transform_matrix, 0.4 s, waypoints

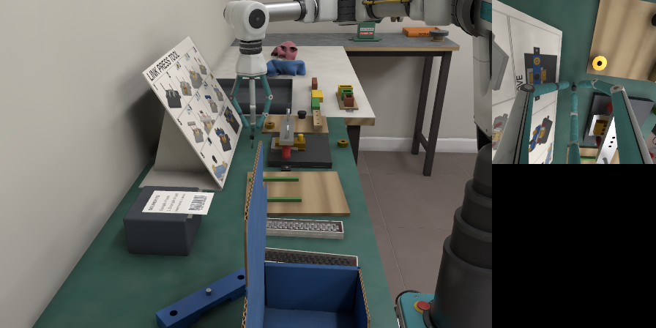R 574 -237 38, 0 0 -100, -94 34 0, 23, tips 0 -18 200, 15 9 200, -15 9 199. Base. Camera 409 926 480, 14 -89 -43, -99 -15 -2
matrix: -0.339 -0.941 -0.004 0.574 -0.941 0.339 -0.001 -0.237 0.002 0.004 -1.000 0.038; gripper: 0.023; thumb: 0.000 -0.018 0.200; index: 0.015 0.009 0.200; middle: -0.015 0.009 0.199
base: 0.000 0.000 0.000

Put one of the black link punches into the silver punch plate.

matrix: -0.339 -0.941 -0.003 0.574 -0.941 0.339 -0.001 -0.238 0.002 0.003 -1.000 0.038; gripper: 0.014; thumb: 0.000 -0.013 0.200; index: 0.010 0.006 0.200; middle: -0.012 0.007 0.200
